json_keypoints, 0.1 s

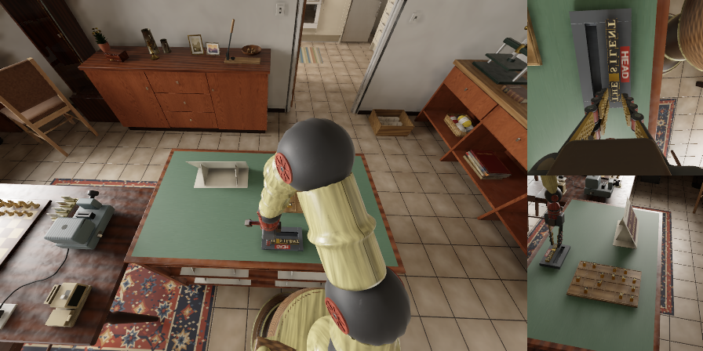R 348 260 47, 0 0 -100, -98 -20 0, 27. Base. Camera 48 213 941, 58 14 -80, 23 -97 0
{"arm": {"points": [348.3, 260.7, 166.6, 371.1, 265.0, 46.6, 325.4, 255.8, 46.6]}, "base": [0.0, 0.0, 0.000]}

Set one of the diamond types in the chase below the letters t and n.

{"arm": {"points": [348.8, 260.8, 174.8, 373.9, 265.4, 54.8, 323.4, 255.2, 54.9]}}
